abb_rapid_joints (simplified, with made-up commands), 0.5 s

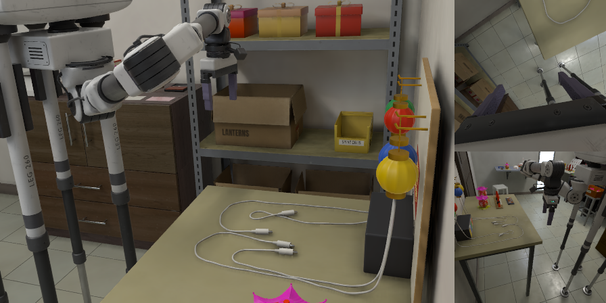R joints 24 108 -66 126 -61 97 -72, 482 238 1031, 0 0 -100, 0 -100 0, 110. Torso joints 585. Base. Camera 1208 -816 1341, -53 78 -34, 84 55 -5
MoveAbsJ [24.3,108.2,-65.9,126.3,-61.2,97.3,-72.3], v10, fine, tool0;
g_MoveTo 110.0;
Set_torso [585.5];
Set_base [0.0,0.0,0.0];

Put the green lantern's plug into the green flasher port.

MoveAbsJ [37.8,100.9,-68.4,132.7,-74.5,97.6,-86.9], v200, fine, tool0;
g_MoveTo 64.5;
Set_base [0.3,0.0,0.0];
